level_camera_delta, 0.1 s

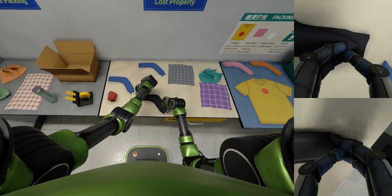R 147 877 362, 0 100 0, 55 0 -83, 0, tips 0 -5 146, 12 5 148, -12 5 147. L -47 876 487, 0 100 7, -100 0 3, 0, tips 0 7 146, 12 -4 147, -12 -4 148. Base. Head 0 62. Camera 1712, 0 88 47, 100 0 0

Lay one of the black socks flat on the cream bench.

R498506497500500500500t500512494i500489495m500491496 L497507497t500487494i500509496m500512494 B500500500 E501500
